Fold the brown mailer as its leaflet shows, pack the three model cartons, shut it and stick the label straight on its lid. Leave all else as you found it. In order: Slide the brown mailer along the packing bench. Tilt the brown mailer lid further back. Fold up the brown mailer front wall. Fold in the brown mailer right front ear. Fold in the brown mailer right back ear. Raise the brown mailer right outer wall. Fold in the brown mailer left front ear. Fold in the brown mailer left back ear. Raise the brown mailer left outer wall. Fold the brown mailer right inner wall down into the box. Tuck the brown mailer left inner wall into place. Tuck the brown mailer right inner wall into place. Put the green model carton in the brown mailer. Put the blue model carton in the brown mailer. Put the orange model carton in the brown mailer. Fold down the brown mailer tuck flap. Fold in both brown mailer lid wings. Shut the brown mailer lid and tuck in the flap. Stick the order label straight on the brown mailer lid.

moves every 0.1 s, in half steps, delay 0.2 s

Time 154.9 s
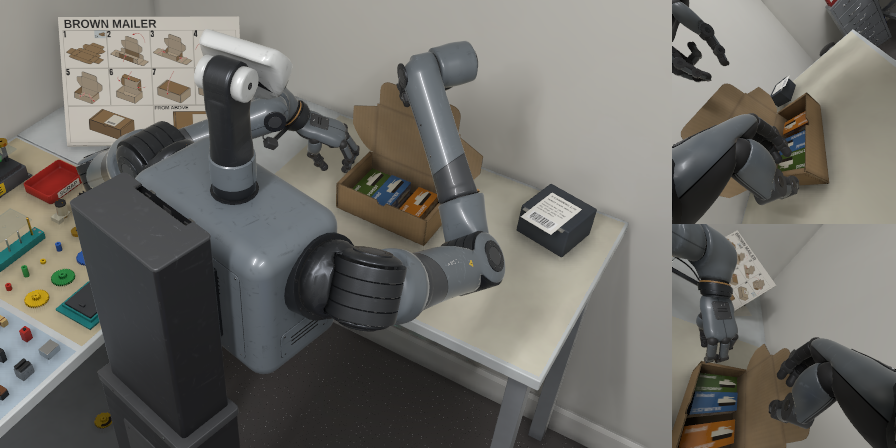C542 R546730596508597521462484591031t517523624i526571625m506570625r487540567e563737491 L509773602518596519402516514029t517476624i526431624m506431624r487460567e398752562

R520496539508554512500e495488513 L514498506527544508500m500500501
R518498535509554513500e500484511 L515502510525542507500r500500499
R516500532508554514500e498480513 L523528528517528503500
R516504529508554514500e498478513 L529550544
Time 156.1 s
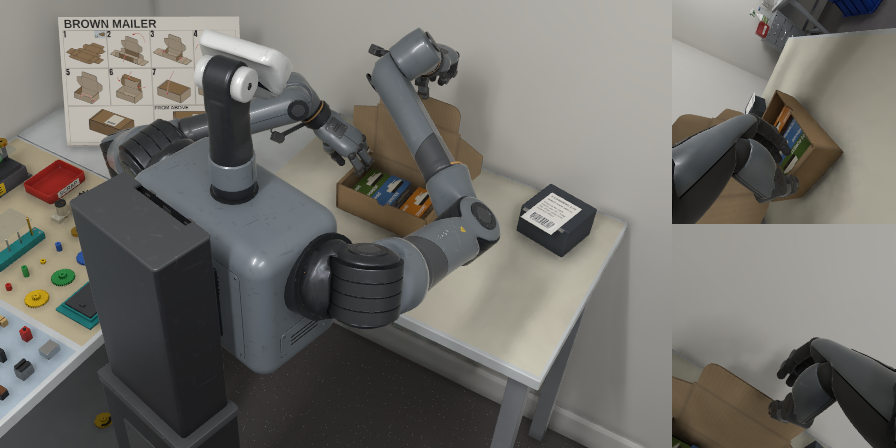C542 R555730613506596526552474582032t517523624i526571625m506570625r487540567e560727499 L517780610523591535416501555029t517476624i526430624m506430625r487460566e407747573

hold
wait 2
R500500497 L500498500
hold
hold
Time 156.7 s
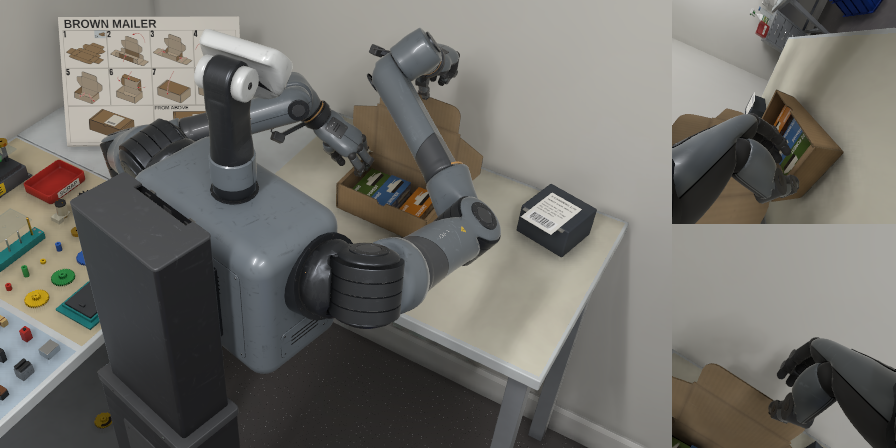C542 R555730613506596526551474582032t517523624i526571625m506570625r487540567e561727499 L517780610523591535416501555029t517476624i526430624m506430625r487460566e407747573

hold
R499518499t500501500i500498500m500499500 L500516497
R499536499 L500532497
R499546499i500499500 L497540497
R497540500t500504500i500497500m500497500 L497536497t500496500i500502501m500503500
